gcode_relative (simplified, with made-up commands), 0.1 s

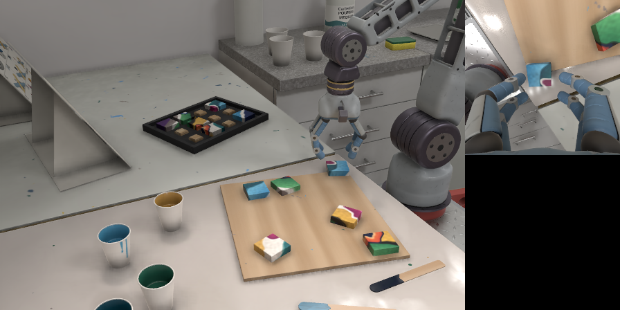R 560 -20 958, 0 -1 -100, 91 -41 1, 53, tips 18 -34 146, 18 35 146, -18 34 146, -18 -34 146. Camera 1116 844 1484, -29 -84 -47, -94 34 -5

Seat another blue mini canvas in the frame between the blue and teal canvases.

G91 G1 X-0.8 Y0.9 Z-1.9 A0.0 B0.0 C0.0 S53.3
